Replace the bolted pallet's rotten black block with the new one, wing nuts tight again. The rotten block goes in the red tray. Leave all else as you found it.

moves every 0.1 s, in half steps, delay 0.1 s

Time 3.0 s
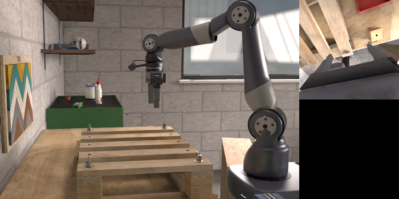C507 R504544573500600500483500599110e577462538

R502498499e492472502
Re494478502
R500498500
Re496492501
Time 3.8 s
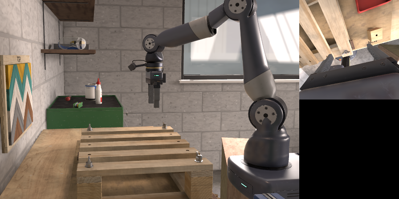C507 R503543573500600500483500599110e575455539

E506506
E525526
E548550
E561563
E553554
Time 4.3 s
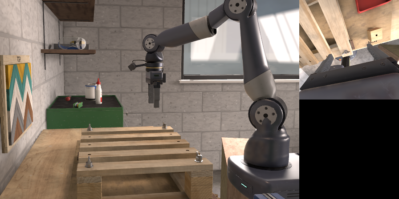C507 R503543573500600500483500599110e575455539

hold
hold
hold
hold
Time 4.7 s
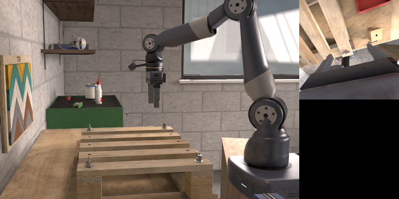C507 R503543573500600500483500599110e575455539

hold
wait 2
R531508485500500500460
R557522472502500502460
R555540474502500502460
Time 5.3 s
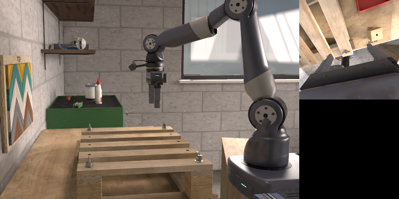C507 R506544572500600500483500599107e577455538

R533558483500500502460
R514568493500500500464
R506564498
R502548500
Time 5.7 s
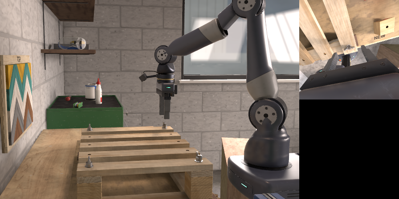C507 R514556568498600501483499599071e580454536

R500530500
R500512500
hold
hold
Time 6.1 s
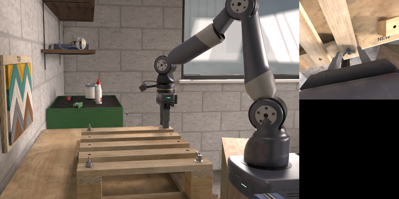C507 R514563568499600501483499599053e577455538

hold
R500502502500502500475
R498504502500506502500
hold
hold
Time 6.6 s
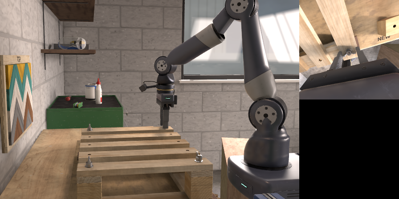C507 R513564568498600501485499599042e576455538

hold
R500500502500494500500
R500500502500462500500
R500500502500426498500
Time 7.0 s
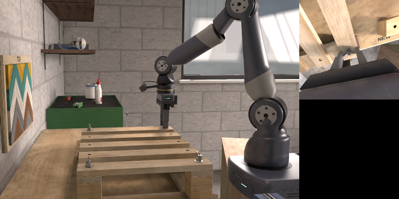C507 R513564568498600501474499597040e576455538

R500500502502408498500
R500500502502412500500
R500500504502444500500
R500500504502478500500
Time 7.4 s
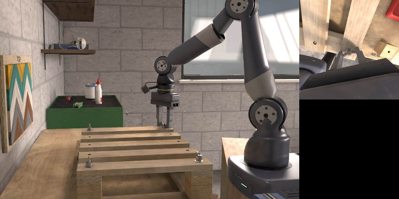C507 R514564568498600501428498570040e576455538

hold
hold
R500500504500500500513
hold
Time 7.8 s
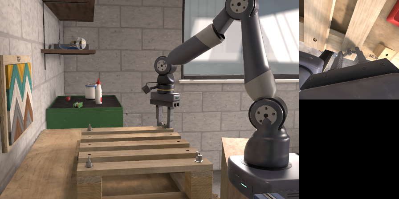C507 R514564568498600501425498567040e576455538

hold
hold
R502498502
R510496508
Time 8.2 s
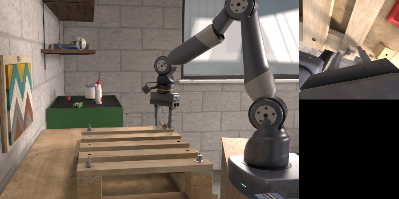C507 R514564568498600501425498567053e576455539

R521494513
R524494505
R518496491
R493496470502496500500
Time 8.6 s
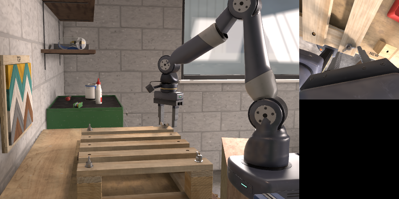C507 R517563569498600501425498567053e579454538

R474498455502492500500
R484500449500490500500
R508500456500488500500
R535500470500490500500
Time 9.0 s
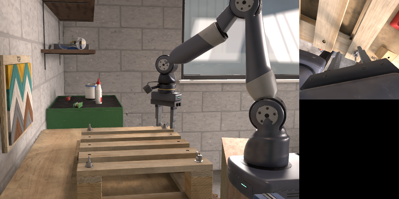C507 R515562560498600502422498562054e579454536

R548500490498490500500
R551500522498490500500
R542500548500490500500
R518500557500490500500
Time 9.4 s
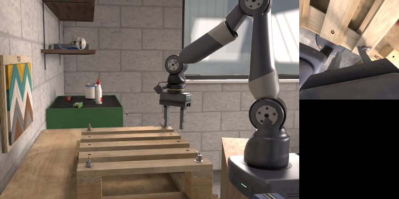C507 R524562561498600501417498556053e586452533

R490498552500490500500
R465498531502492498500
R454500510502492500500
R455500478500490500500
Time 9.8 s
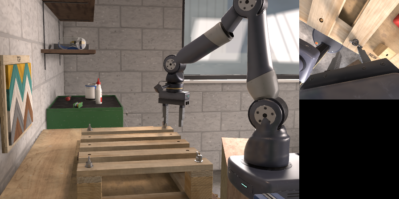C507 R521562569498600501413498549053e583453536

R466500453500490500500
R492500446500490500500
R520500457500490500500
R541500478500490500500
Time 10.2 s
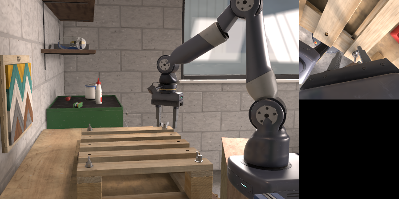C507 R516563561499600501410498543054e580454536

R550500502500490500500
R545500532500490500500
R532500557500490500500
R507500560500490500500
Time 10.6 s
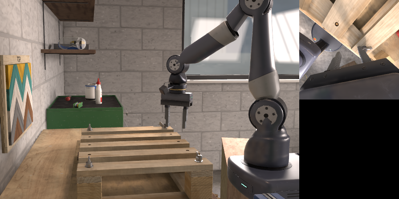C507 R525563563498600501407498535053e586452533

R480498549500492500500
R461498524500492498500
R454498500502490500500
R461500468502490500500
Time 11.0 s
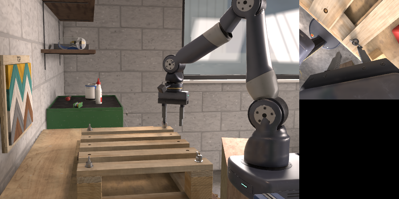C507 R521562571499600500404499529053e582454537

R476500445500490500500
R504500446500490500500
R530500463500490502500
R546500488500490502500
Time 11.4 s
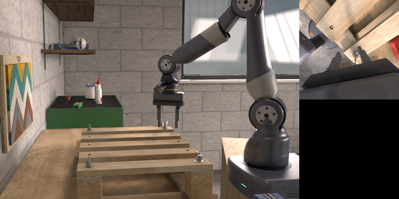C507 R519563561498600501402498521054e583453534

R547500512500490500500
R536500543500490498500
R519500563500490498500
R492500558500492500500
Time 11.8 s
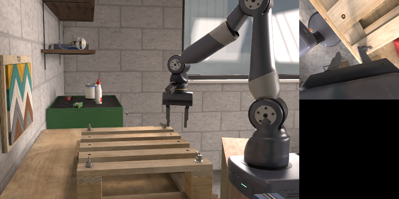C507 R526563566498600501401498514053e587452534

R468498541500492500500
R457498514500490500500
R456498490502490500500
R470500461502490500500
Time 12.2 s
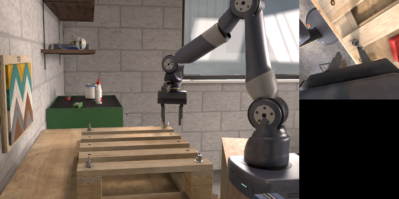C507 R520562573498600500400498506053e581454538

R490500442500490500500
R516500447500490500500
R537500468500490500500
R546500498500490500500
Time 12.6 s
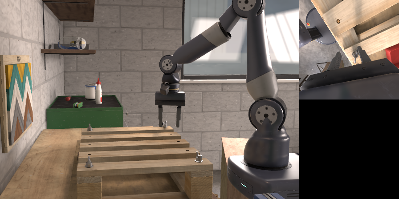C507 R519562563498600502400498499054e581453536

R545500522498490500500
R528500547498490500500
R505500564500492500500
R478500557502492500500
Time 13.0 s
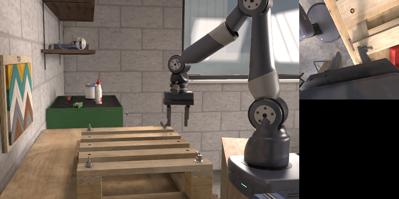C507 R526562569498600500400498491053e586453535

R459498536502490500500
R454498504502490500500
R457498484502492500500
R469500479500494500500
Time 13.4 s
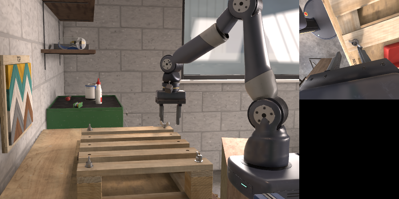C507 R518562574498600501401498484053e579454539

R479500481
R489498480500496500500
R493498478500494500500
R497500484
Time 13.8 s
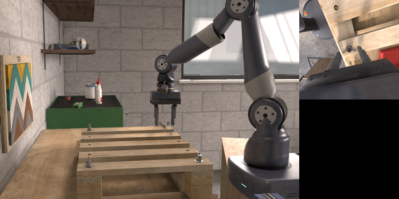C507 R514562569498600501402499480053e577455538

hold
hold
hold
hold
R500500500500500500475
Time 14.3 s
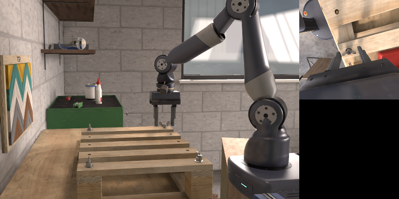C507 R514562568498600501402499480053e577455538

hold
hold
hold
hold
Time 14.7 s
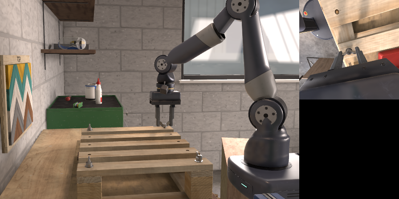C507 R514562568498600501402499480040e577455538

R500498500
R500492500
R500486500
hold
hold
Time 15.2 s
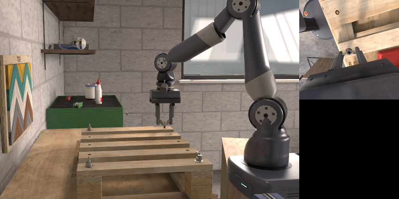C507 R514561568498600501402499480040e578454538

hold
R500482500
R494468500
R464472494500498500500
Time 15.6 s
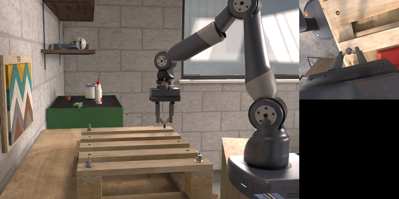C507 R513558568498600501402498480040e578454537

R427486485
R405494480500498500500
R401498480
R401500482500498502500
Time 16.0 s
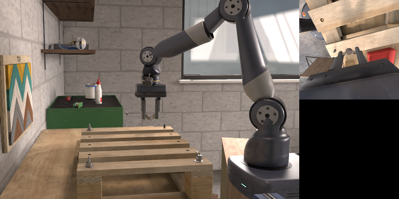C507 R497555565499600501402499478040e571456538

R401500480
R403500480500498500500
R401500480
R403500476500498502500
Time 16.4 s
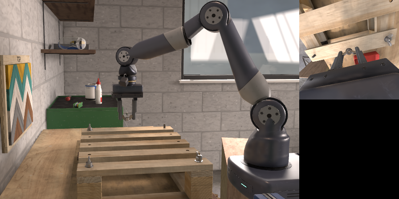C507 R476555560499600501403499477040e555464540

R407498470500498502500
R412498458
R420502445500498502500
R435510441
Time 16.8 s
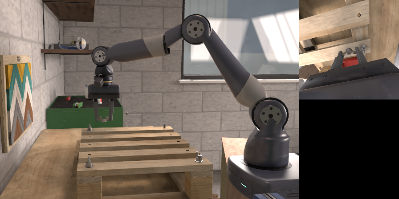C507 R456555552499600501403499476040e539474539

R452520444500498500500
R472538465
R491552488
R502542502
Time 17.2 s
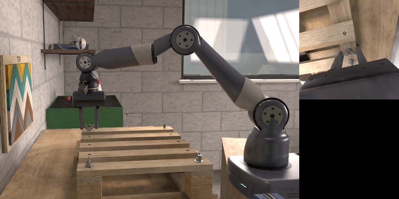C507 R446562542499600502403499475040e530483534

R504524502
R504510502
hold
hold
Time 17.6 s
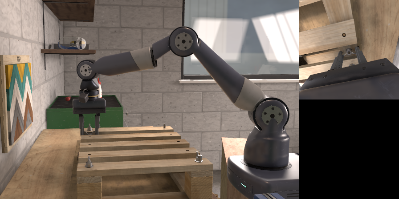C507 R447567543499600501403499475040e529485535

hold
hold
hold
R504496502
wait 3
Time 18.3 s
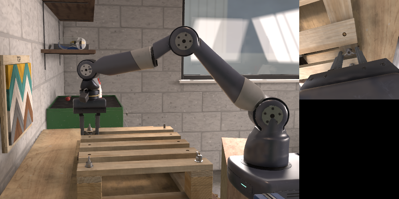C507 R447567543499600501403499475040e529484535

R502498500500500500513
hold
hold
hold
R502496500
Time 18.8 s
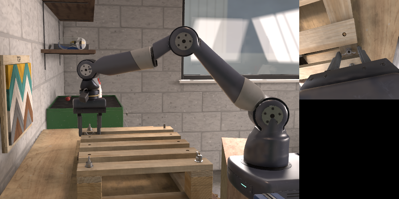C507 R447567543499600501403499475053e529484535

R502480500
R502460500
R504452500
R502456502500506500500
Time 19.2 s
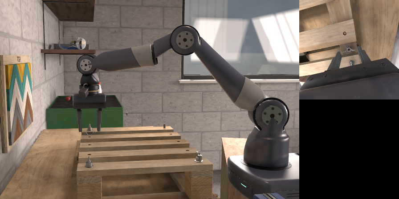C507 R447561543498600501403499475053e530483535

R500466508500532502500
R501482514500558502500
R499492518498570500500
R499496520498574500500
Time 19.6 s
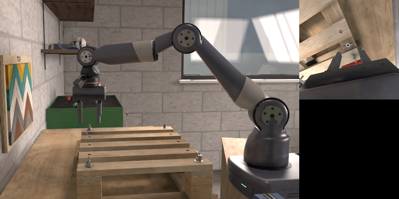C507 R446555545498600502400498504053e531482535

R499498522498576500500
R499496520500574502500
R499498522500574502500
R499498522498574500500
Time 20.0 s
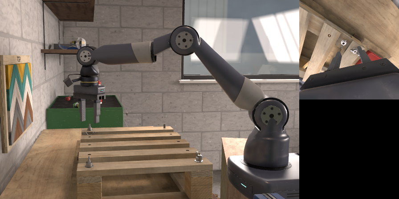C507 R446555549498600502417498556053e530484537

R499500522498574500500
R501502520500574500500
R501500520500574502500
R499504518498570502500
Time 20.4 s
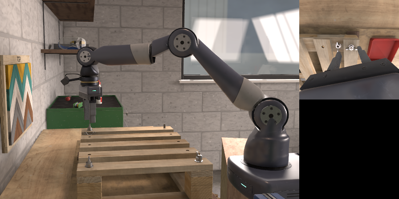C507 R445556554499600501460498592053e529485539

R500516510498544502500
R502528504500514500500
R502530500
R502524500
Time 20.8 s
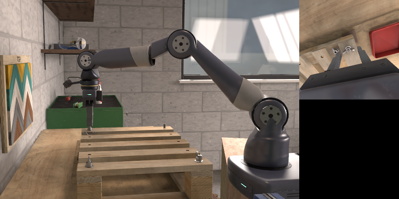C507 R445560556499600501485499599053e528486541

R504512500
hold
hold
hold
R500502498500498500500
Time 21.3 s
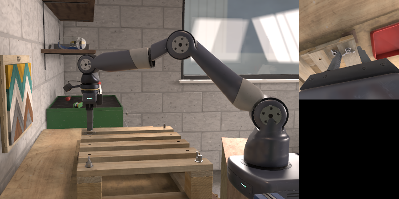C507 R445562556499600501485499599053e527487541

R498504496
R500504498500498500500
R502500500
hold
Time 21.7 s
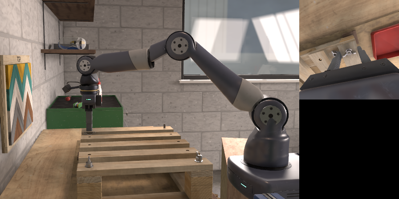C507 R444563555499600501484499599053e527488541

hold
R502498500500500500475
hold
hold
hold
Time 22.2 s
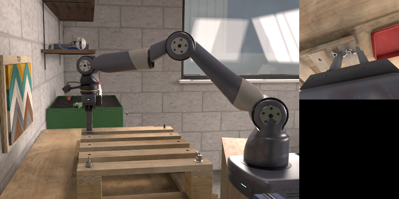C507 R444563555499600501483499599042e527488541

hold
R502498500500494500500
R502498500500460500500
R502498500500426500500
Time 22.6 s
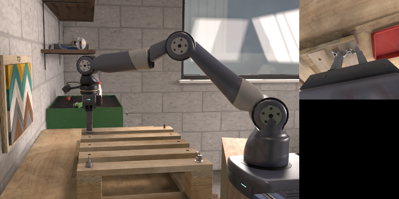C507 R444563555499600501479499598040e527488541

R502498502500408500500
R502498502500412500500
R502498502500446500500
R502498502500482500500
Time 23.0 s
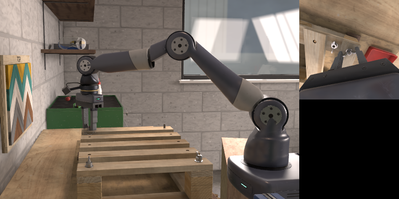C507 R444563555499600500426499567040e527488541

hold
R502498502500500500500
hold
R502498502500500500513
hold
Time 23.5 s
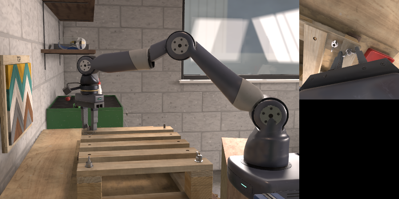C507 R444563555499600500423499564040e527488541

hold
hold
R504498502
R512496509
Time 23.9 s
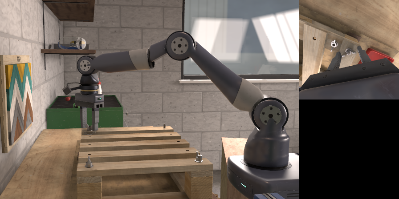C507 R444563555499600500423499564053e527488541

R521492515
R526492507
R522494491
R495496468500496500500
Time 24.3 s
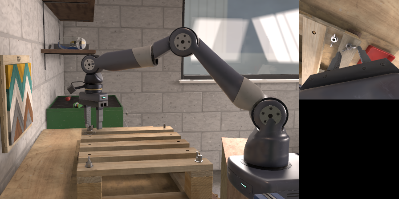C507 R448562557499600500424499564053e530485542

R474498453500492500500
R484500447500490500500
R512500453500490500500
R537498470500490500500
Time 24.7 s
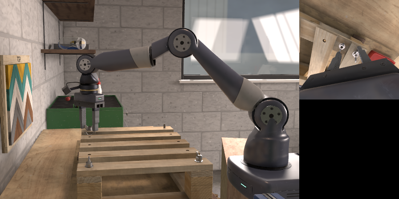C507 R446562548499600501420499560054e528486538

R550498492500490500500
R551498524500490500500
R544498550500492500500
R519498559500492498500
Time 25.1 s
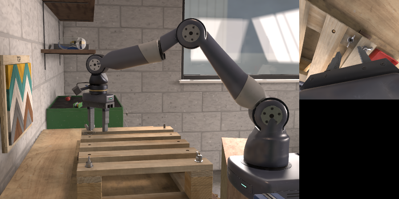C507 R455562548498600501416498554053e535478536

R490498552500490500500
R465498531500490500500
R458498510500492500500
R457500478500492500500
